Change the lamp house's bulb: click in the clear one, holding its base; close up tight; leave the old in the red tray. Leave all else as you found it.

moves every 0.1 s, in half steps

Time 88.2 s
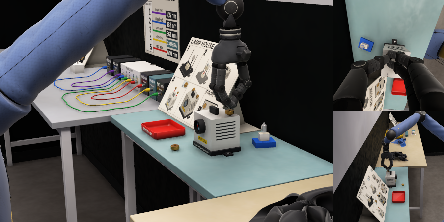C515 R539598633500600500406500467000t500492675i515506677m485505678e491495533

R497498499501600502500t500501500i500499500
R496496500501600502500e523530497
R497498499500600500500m500499500
R496498500500600500500
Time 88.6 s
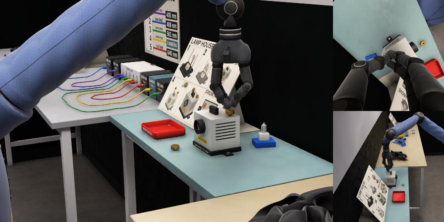C515 R539597632500600500408500540000t500492675i515506678m485505678e495501531

R496500500500600500500t500501500e520528499
R496498500500596500500m500499499e513516503
R496496500500588500500e506508504
R496498500500586500500t500501500e497496504
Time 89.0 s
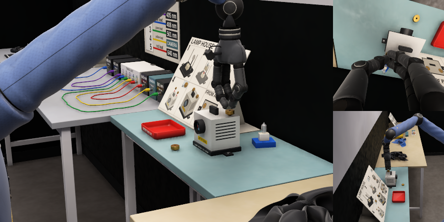C515 R538597632500600500455500589000t500492675i515506678m485505677e498504530

R496500500501586502500e495494504
R495496503500586500500
R496496502500584500500e511516499
R496498502502586499500e500500500
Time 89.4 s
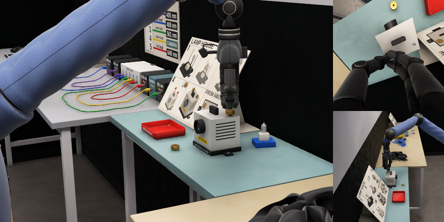C515 R538597632500600500518500598000t500492675i515506678m485505677e498504530

R496498500502586499500e498498501
R494496501500586500500
R495498503500586500500e500502504
R497500504500586500500e497496504
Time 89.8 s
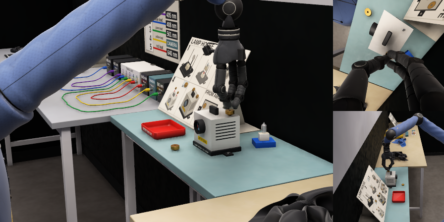C515 R538598632500600500573500568000t500492675i515506678m485505677e497504530

R495496504502588499500
R497498504502594499500e515524499
R498502501500586500500
R496512502500548500500
